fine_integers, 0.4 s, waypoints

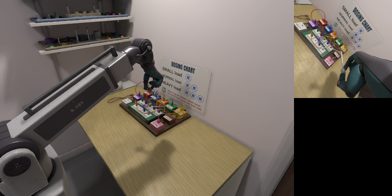R 612 3 318, -30 -9 -95, 95 4 -31, 0, tips 17 36 104, 19 58 104, 7 33 70, -8 29 64, -17 31 56. Base. Camera 99 -517 693, 60 63 -49, 72 -70 -3
61181,325,31819,-20258,-21478,4214,0,1743,3638,10419,1911,5830,10388,663,3272,7007,-763,2873,6387,-1685,3128,5638,0,0,0

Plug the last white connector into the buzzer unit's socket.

63225,5936,35031,-16736,-22137,1360,0,2065,5707,8892,2309,3944,9063,661,3283,7013,-789,2893,6272,-1671,3129,5686,16,15,0
